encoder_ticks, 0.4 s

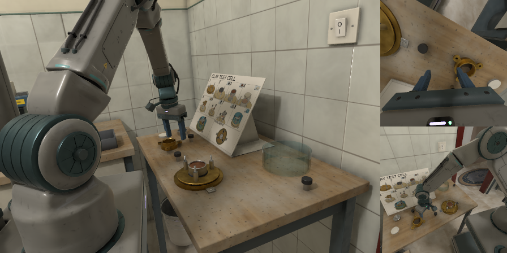R joints -54 38 16 100 -21 39 41, 289 495 74, 8 6 -99, -67 74 -1, 64. Torso joints 548. Base. Camera 225 -374 372, 13 95 -30, 98 -17 -9
1430,2484,2235,3186,1811,2496,2512,64,548,0,0,2048

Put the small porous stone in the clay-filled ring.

1362,2619,2269,2954,1762,2561,2401,64,548,0,0,2048
